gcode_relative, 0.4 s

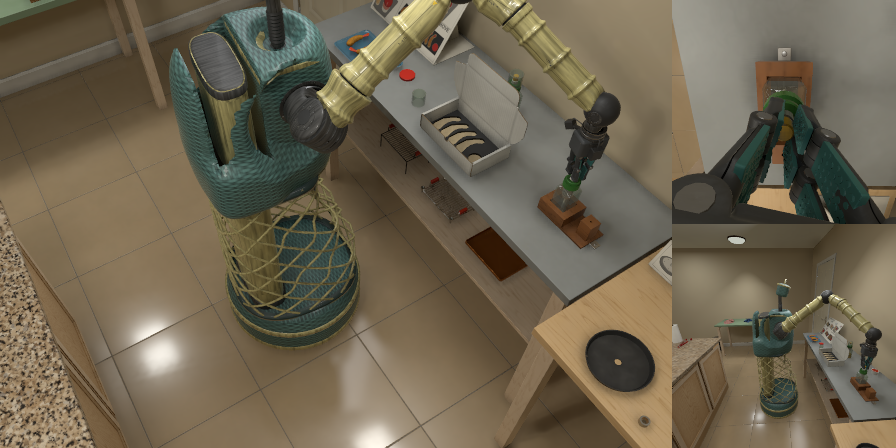R 690 -592 187, 0 -1 -100, 99 -17 0, 12. Base. Camera -401 -1418 1569, 24 55 -80, 91 -42 -2

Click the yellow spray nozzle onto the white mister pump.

G91 G1 X-0.1 Y0.1 Z3.6 A-0.1 B-0.3 C0.0 S33.8
